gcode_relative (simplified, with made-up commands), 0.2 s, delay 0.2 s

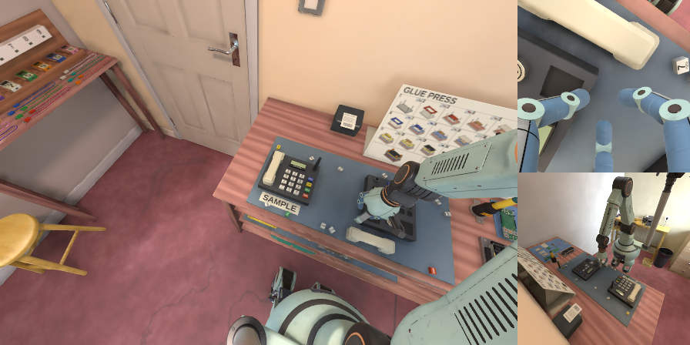R 343 -29 879, 0 0 -100, 0 100 0, 34, tips 0 -25 146, 21 13 147, -21 12 147. Base. Camera 33 235 1508, 44 18 -88, 38 -92 0

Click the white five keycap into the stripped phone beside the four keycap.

G91 G1 X-25.8 Y38.9 Z-13.5 A0.0 B-0.1 C-0.7 S34.0
